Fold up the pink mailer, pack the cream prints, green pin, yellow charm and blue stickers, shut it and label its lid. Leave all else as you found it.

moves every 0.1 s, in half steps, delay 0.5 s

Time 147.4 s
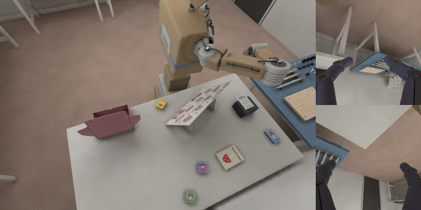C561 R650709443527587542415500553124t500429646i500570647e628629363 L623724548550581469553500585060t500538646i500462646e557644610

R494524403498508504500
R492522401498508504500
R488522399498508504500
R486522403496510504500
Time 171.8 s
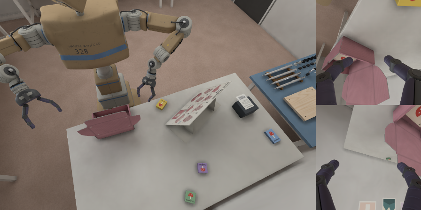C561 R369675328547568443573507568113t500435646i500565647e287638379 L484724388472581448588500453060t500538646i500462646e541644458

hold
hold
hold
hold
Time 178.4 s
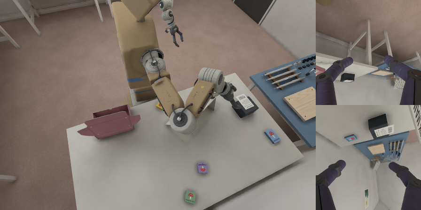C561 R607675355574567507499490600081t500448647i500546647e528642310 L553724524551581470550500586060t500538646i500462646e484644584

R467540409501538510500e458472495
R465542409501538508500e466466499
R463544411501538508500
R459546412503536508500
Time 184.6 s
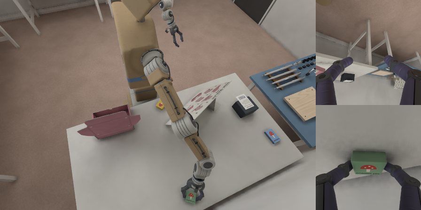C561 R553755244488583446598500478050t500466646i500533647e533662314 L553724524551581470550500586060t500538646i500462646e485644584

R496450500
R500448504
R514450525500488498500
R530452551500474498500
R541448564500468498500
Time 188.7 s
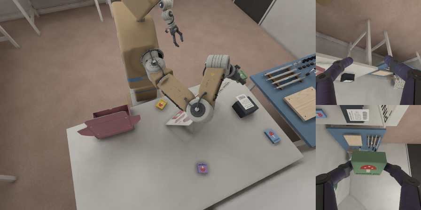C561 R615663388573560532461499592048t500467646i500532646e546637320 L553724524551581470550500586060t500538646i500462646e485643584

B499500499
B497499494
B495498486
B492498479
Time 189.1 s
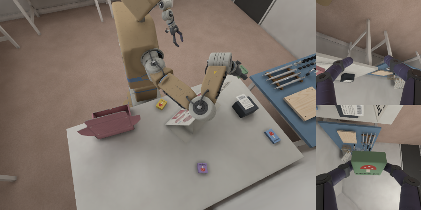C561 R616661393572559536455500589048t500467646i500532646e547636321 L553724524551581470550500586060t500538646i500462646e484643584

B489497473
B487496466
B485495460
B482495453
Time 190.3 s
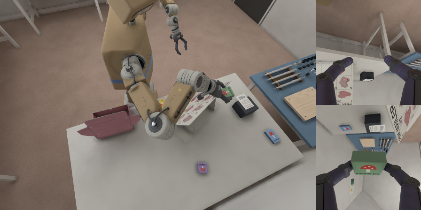C561 R587661354579559518478500598048t500467646i500532646e503636302 L557724497542581459570500572060t500538646i500462646e505643572

B468492418
B467491417
B466491415
B467492417
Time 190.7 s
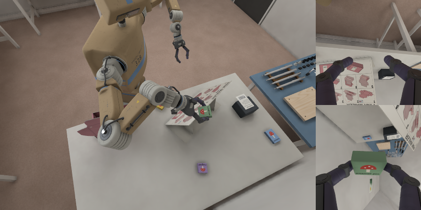C561 R554661328581559500500500600048t500467646i500532646e460636294 L555724474532581450583500555060t500538646i500462646e521643558

B467492415
B468492418
B468492419
B468492421
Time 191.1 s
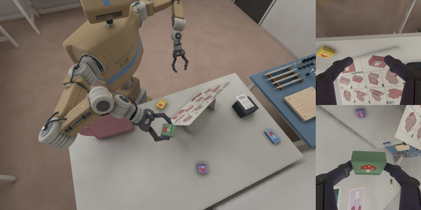C561 R510661306578559480525500597048t500467646i500532646e410636297 L547724447519581444595501533060t500538646i500462646e535643537

B469492423
B472492429
B473492430
B475493437
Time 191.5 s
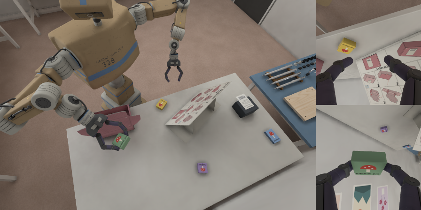C561 R467661297572559463545500589048t500467646i500532646e363636312 L535724426506581441599500511060t500538646i500462646e543643513

B477494442
B478494446
B480494450
B484495457
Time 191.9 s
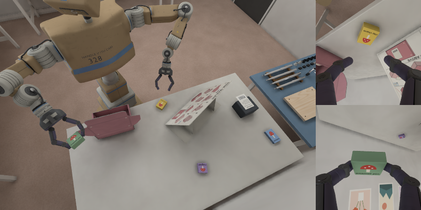C561 R414661298560559446567500574048t500467646i500532646e323636336 L514724405491581442599500485060t500538646i500462646e545643490

B486496463
B488497470
B491497477
B493498483
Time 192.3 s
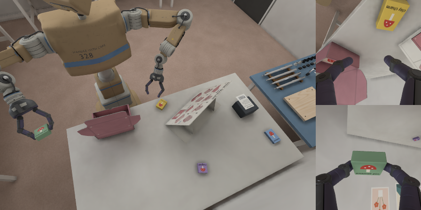C561 R379661307549559436579500561048t500467646i500532646e296636361 L497724394480581444594500467060t500538646i500462646e543643472

B496499491
hold
hold
R519516512502492502500 L519510508502502498500t500504500i500496500
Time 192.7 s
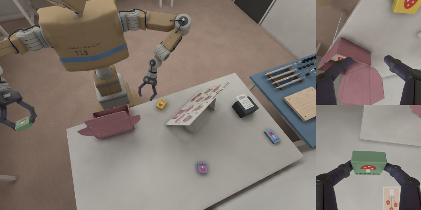C561 R359661316542559431586500551048t500467646i500532646e282636379 L485724389474581447590500456060t500538646i500462646e540643461

R540532521502482504500 L543520516504504496500t500508500i500492500
R560546529501474508500 L563530519508504495500
R570556532503468508500 L574536522510506495500t500504500
R573562534503466508500 L580540525511506493500
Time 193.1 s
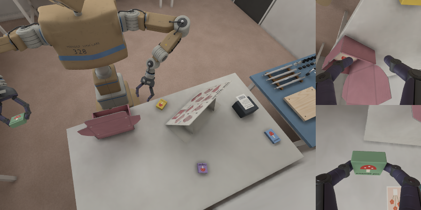C561 R353661319539559429587500548048t500467646i500532646e279636385 L482724388472581448589500453060t500538646i500462646e539643458

R575564536503466508500 L584540527511506493500
R577564538503464510500 L580538527511506493500
R577562536505464510500 L570534522509506493500
R577564536505464508500e545522466 L559532517508504495500
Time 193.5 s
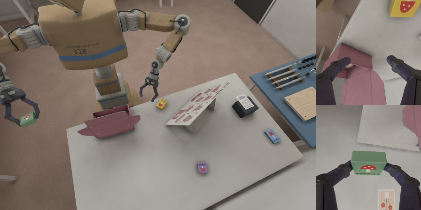C561 R361668322545561435581502558048t500467646i500532646e281638382 L490728390473583451587500452072t500545646i500456647e539645464

R575562536504464506500e551524470 L541526511508504495500
R577564536503464508500e555526468 L523516508
R577562536503464508500e565526469 Le498498498
R575562536503464508500e571524472
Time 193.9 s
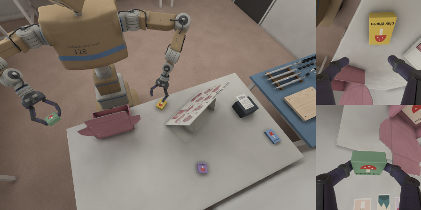C561 R378681330555566450563506577048t500467646i500532646e288643375 L508736395475588459585500447075t500546646i500455646e540646469

R573566536503466508500
R577564536503464508500
R575564534503464508500
R577564534503464508500
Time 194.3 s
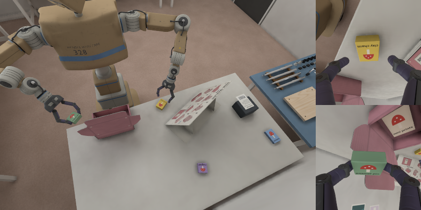C561 R396695338562572469539506592048t500467646i500532646e300648367 L518741398476591465583500444075t500546646i500455646e540647469

R576564532501466508500
R572564530501466508500
R564558527502470506500
R554550522502474506500
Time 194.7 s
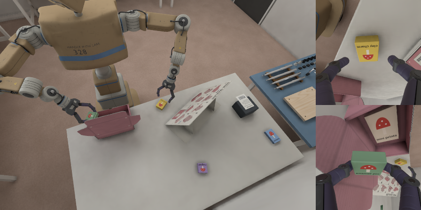C561 R413709346563577488513505599048t500467646i500532646e316654362 L518741398477591465583500445075t500546646i500455646e540648469

R541538515502480504500
R521520508500490502500
hold
R498500502
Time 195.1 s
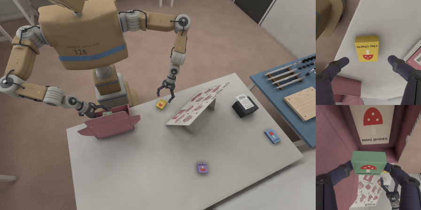C561 R428722352559581505489502599048t500467646i500532646e337658360 L518741398477591465583500445075t500546646i500455646e540648469

R498500502
hold
hold
R496502502 L496500500
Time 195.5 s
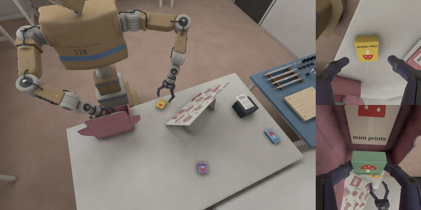C561 R440732357553583517470499595048t500467646i500532646e352660363 L518741398477591465583500445075t500546646i500455646e540648469

R494502502
R494500502
hold
hold
R498520502 L492518495500498500500
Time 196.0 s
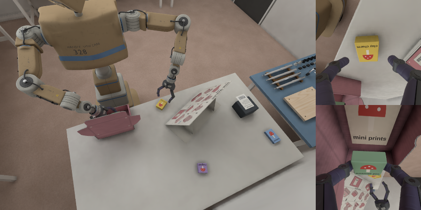C561 R440732357553583517471500596048t500467646i500532646e352660363 L518741398477591465583500445075t500546646i500455646e540648469

R498540502 L487538489500496500500
R498552500 L485548483
R498554500 L485546483
R498552502 L489538487498498500500
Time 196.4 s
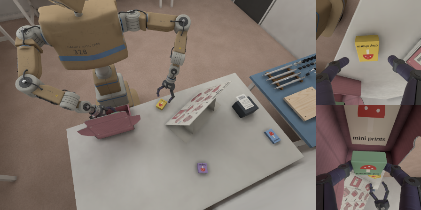C561 R439732357553583516471500596048t500467646i500532646e352660363 L518741398477591465583500445075t500546646i500455646e540648469

R498546502 L491528491
R498538502 L494516496
R498528502
R496516502
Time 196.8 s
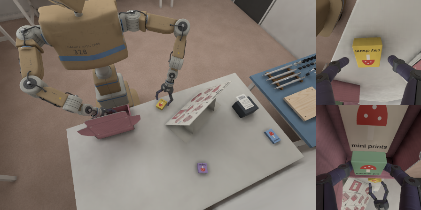C561 R439740356553583517471500596048t500467646i500532646e353664364 L515749395477591465584500446075t500546646i500455646e539650464

hold
hold
hold
Rt500509498i500486497 Lt500495500i500505500
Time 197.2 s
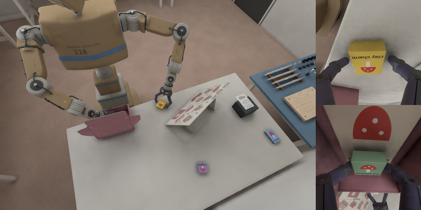C561 R439749357553583517471500596048t500467646i500532646e356669366 L514754393477590464585500447075t500546646i500455646e538654459

Rt500501500i500499500
Rt500498500i500502500 Lt500495500i500505500
Rt500496500i500504500 Lt500495500i500505500
Rt500490500i500510500 Lt500495500i500505500
Rt500489500i500511500 Lt500495500i500505500
Rt500494500i500507500 Lt500495500i500505500
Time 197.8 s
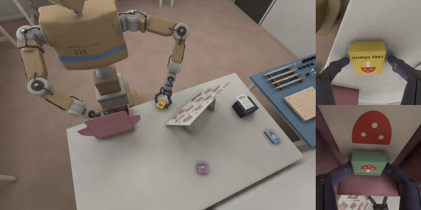C561 R439750357553583517471500596049t500466646i500532646e356670367 L514754393477590464585500447071t500543646i500456646e538654459

Lt500495500i500505500
Lt500495500i500505500
Lt500497500
Lt500491498i500515497
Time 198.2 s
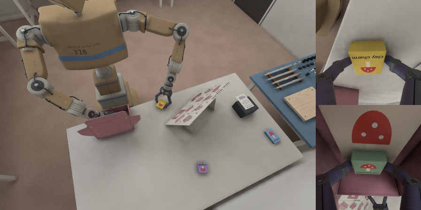C561 R439750357553583517471500596058t500462646i500537647e356670367 L514754393477590464585500447060t500538646i500462646e538654459

Lt500484496i500525494
Lt500482495i500527492
Lt500481495i500528492
Lt500481495
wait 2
R498484502 L498480502
R498464502 L498460502
R498450500 L498448500
R500440502 L492448497502502500500
R498438502 L469458487502506500500
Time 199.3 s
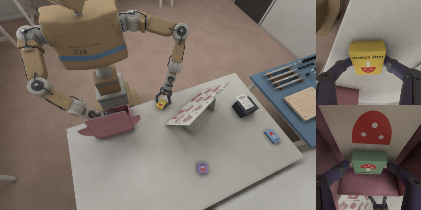C561 R439750357553583517471500596072t500455646i500544647e356670367 L514754393477590464585500447048t500532646i500467646e538654459

R492440501500502500500 L442468473500512502500
R458458503500514500500e441480483 L423472464500516502500
R419480503502526498500e397498484 L415470461500520502500
R400490502502530498500 L411468459500520500500
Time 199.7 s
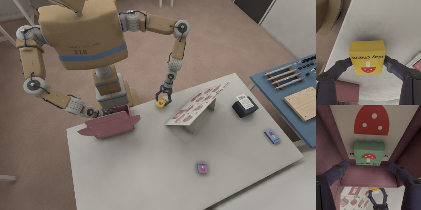C561 R439743357554583516471500596072t500455646i500544647e354667365 L514747393478590463585500447048t500532646i500467646e539651462

R398492500502532498500 L411470459500520500500
R398492498502534498500 L411474459500520502500
R400490498500532498500 L411478461500520502500
R400492496500532500500 L409480458498520502500
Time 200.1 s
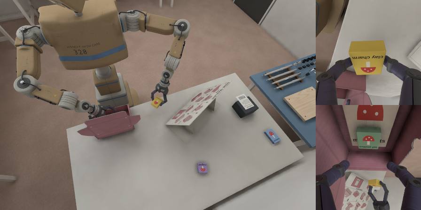C561 R436731357554583513476501597072t500455646i500544647e346661362 L503739388474590466580501440048t500532646i500467646e538648456

R400492494502532500500 L411484459498520500500
R402492496502530498500 L411488459500518500500e444490425
R402490496500530498500 L409492456500518500500e436494427
R410492495500530498500 L407496456498520500500e429496432
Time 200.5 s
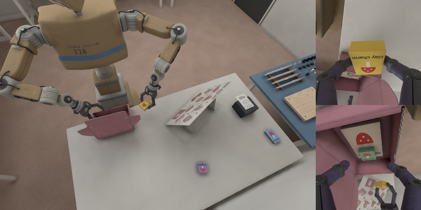C561 R417729356557582501497501600071t500455646i500544647e321662362 L486733380469590470571501430048t500532646i500467646e532645441

R422494496500526498500 L409500458498520500500
R436496499500520500500 L409502458498520500500
R454496500500514500500 L409506458498520500500
R476498500500508500500 L415510461498520498500
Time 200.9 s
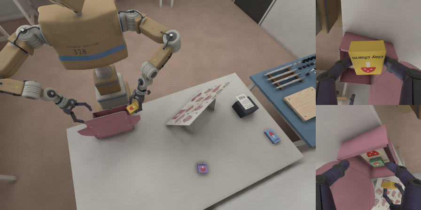C561 R392726354556582485525500597071t500455646i500544647e299661370 L464729370464590475559501419048t500532646i500467646e522643425

L425512466498518498500
L436512473498516498500
L451510480498512500500
L475506492498508500500
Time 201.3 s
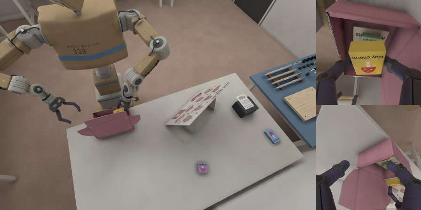C561 R376724353553581475542500591071t500455646i500544647e284658380 L446728362461590480547501412048t500532646i500467646e505643412

L494502500
hold
hold
hold
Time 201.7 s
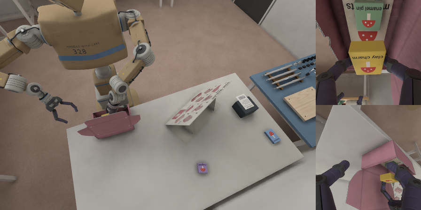C561 R371724353552581473546500589071t500455646i500544647e282657382 L426730353460591487532501405048t500532646i500467646e485646403

hold
L504502502
R504502502 L504502504
L504502504
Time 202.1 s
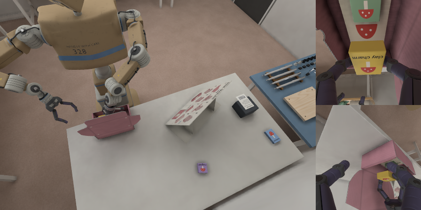C561 R371724353552581473546500589071t500455646i500544647e282657382 L423731351459591488529500404048t500532646i500467646e481646402

hold
hold
hold
L502520502500498500500
L502538500
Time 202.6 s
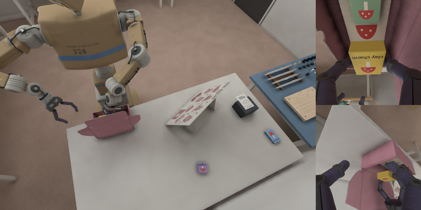C561 R372724353552581473546500589071t500455646i500544647e282657382 L423731351459591488529500404048t500532646i500467646e482646402

L502548500
L502554502
L500554502
L500550502
L502538502
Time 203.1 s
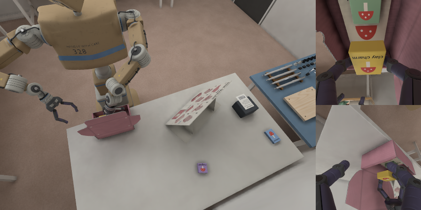C561 R372724353552581473546500589071t500455646i500544647e282657381 L424733352460591488530500404048t500532646i500467646e481648402

L502528502
L502514504
hold
hold
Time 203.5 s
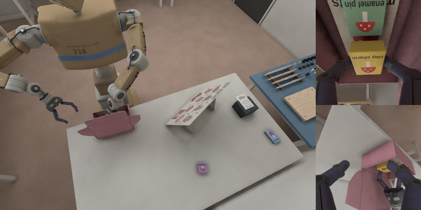C561 R372724353552581473546500589071t500455646i500544647e282657381 L424744351459591488530500405048t500532646i500467646e478655403

hold
L500502502t500490498i500514497
Lt500499500i500501500
Lt500502500i500498500
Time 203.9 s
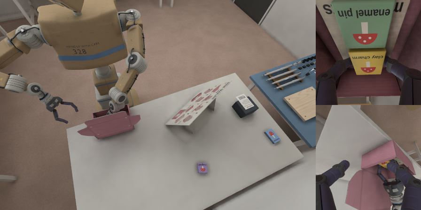C561 R372724353552581473546500589071t500455646i500544647e282657381 L424750351459591488530500405048t500532646i500467646e476659403

Lt500504500i500496500
Lt500510500i500490500
Lt500512500i500490500
Lt500507500i500494500
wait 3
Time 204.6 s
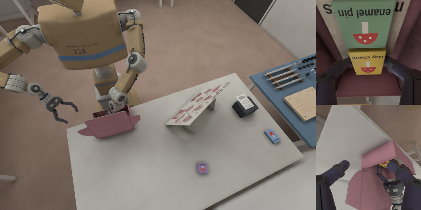C561 R372724353552581473546500589071t500455646i500544647e282657381 L424750351460591487530500405054t500535646i500465647e476659403

L502482502
L502464502
L502450502
L500440502
L500434502
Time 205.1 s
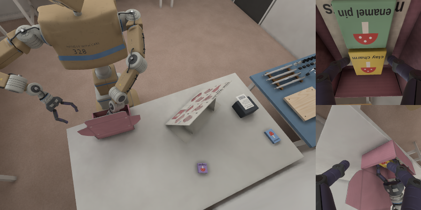C561 R372724353552581473546500589071t500455646i500544647e282657381 L424750351460591487530500405072t500545646i500456647e476660403

L505438506
L534456531500492500500e559462515
L566474554500480500500e598474532
L581480565500476502500e611484545
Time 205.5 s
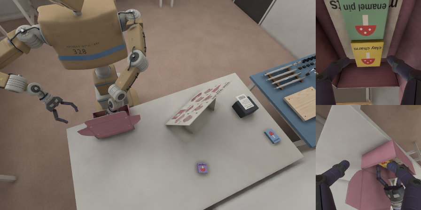C561 R372724353552581473546500589071t500455646i500544647e282657382 L424745351460591487530500405072t500545646i500456647e479655403

R502500504e502496498 L581480565498476502500e604484553
L581482565498476502500e595486560
R500500502500500500500 L585480563500476502500e587488567
L587484565500476502500e582492575
